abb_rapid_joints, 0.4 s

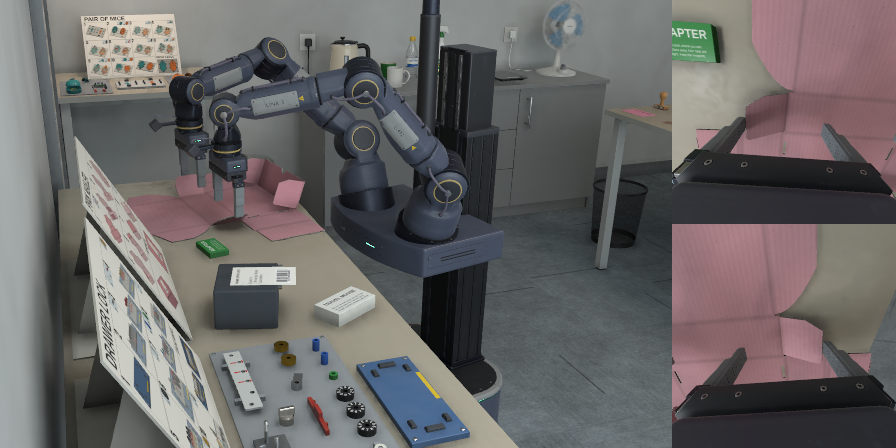R joints 11 40 32 71 -38 82 23, 557 -204 51, 0 2 -100, -1 -100 -2, 110. L joints -25 48 -3 62 -15 78 27, 559 31 50, 0 -3 -100, 0 -100 3, 110. Torso joints 354. Base. Camera 1228 1650 659, -48 -80 -35, -86 51 1
T_ROB_R: MoveAbsJ [11.3,39.6,31.7,70.5,-38.1,82.2,23.5], vmax, fine, tool0;
T_ROB_R: g_MoveTo 110.0;
T_ROB_L: MoveAbsJ [-25.1,47.8,-2.9,62.0,-15.1,78.1,27.0], vmax, fine, tool0;
T_ROB_L: g_MoveTo 110.0;
Set_torso [353.8];
Set_base [0.0,0.0,0.0];

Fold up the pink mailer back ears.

T_ROB_R: MoveAbsJ [17.2,39.5,34.8,71.1,-35.9,80.3,19.6], vmax, fine, tool0;
T_ROB_L: MoveAbsJ [-21.0,45.3,-1.5,66.1,-12.6,73.9,23.6], vmax, fine, tool0;
Set_base [0.0,-0.1,0.0];
